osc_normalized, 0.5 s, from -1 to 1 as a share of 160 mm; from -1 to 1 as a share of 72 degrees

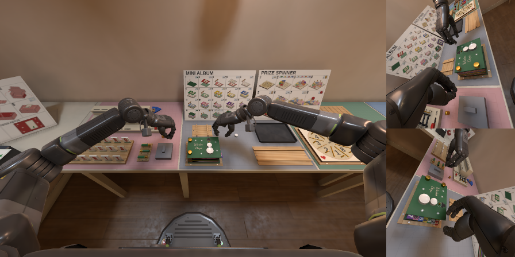R 486 -143 107, 0 0 -100, 35 94 0, 28, tips 15 26 124, 24 68 126, 6 69 125, -10 41 66, -22 39 60. L 464 116 115, 0 0 -100, -50 87 0, 0, tips 15 -42 124, 24 -51 125, 6 -50 125, -10 -41 60, -22 -41 55. Base. Head 0 47. Camera 85 0 601, 66 0 -75, 0 -100 0

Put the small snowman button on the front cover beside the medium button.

[0.347, -0.547, -0.019, 0.005, 0.002, -0.210, 0.38, 0.000, 0.000, 0.000, 0.000, 0.000, 0.000, 0.000, 0.000, 0.000, 0.000, 0.000, 0.000, 0.000, 0.000, 0.000, 0.000, 0.000, 0.000, 0.000, 0.000, 0.000, 1.00, 0.000, 0.000, 0.000, 0.000, 0.000, 0.000, 0.000, 0.000, 0.000, 0.000, 0.000, 0.000, 0.000, 0.000, 0.000, 0.000, 0.000, 0.000, 0.000, 0.000]
